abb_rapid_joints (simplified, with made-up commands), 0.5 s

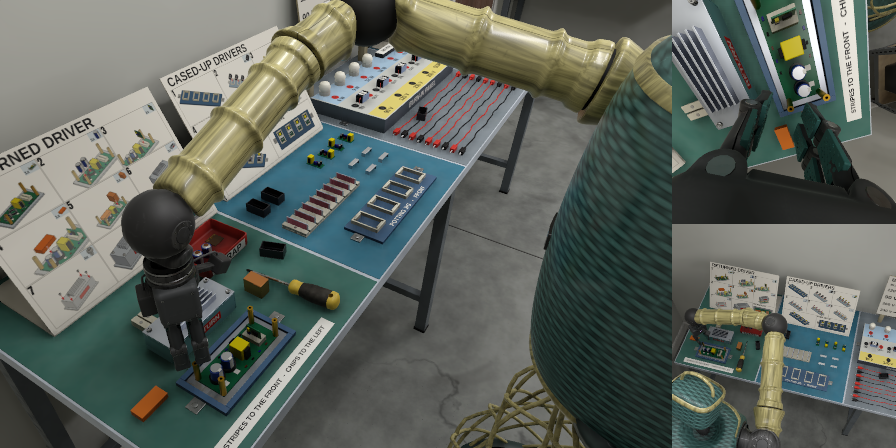R joints 101 -5 70 88 -77 -70 35, 625 308 84, -1 0 -100, -80 60 1, 40. Torso joints 637. Base. Camera 197 647 726, 37 -69 -62, -87 -49 3
MoveAbsJ [101.2,-4.7,70.0,87.8,-76.5,-69.8,35.2], v10, fine, tool0;
g_MoveTo 40.0;
Set_torso [637.2];
Set_base [0.0,0.0,0.0];

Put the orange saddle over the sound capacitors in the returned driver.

MoveAbsJ [96.4,-11.7,72.0,75.2,-77.9,-72.8,-3.2], v200, fine, tool0;
Set_torso [636.2];
